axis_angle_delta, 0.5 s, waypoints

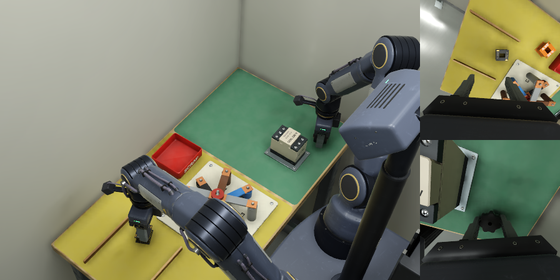R 297 -404 20, 0 0 -100, 42 -91 0, 45. L 446 215 156, 0 0 -100, 40 -92 0, 70. Base. Camera -159 708 1458, 39 -48 -78, -78 -63 -1

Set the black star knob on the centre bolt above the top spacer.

right position: -0.1 0.0 2.9; rotation: 0.63 -0.77 0.09 0.6; gripper: 3.6
left position: 0.0 0.0 0.0
base: 0.0 0.0 0.0
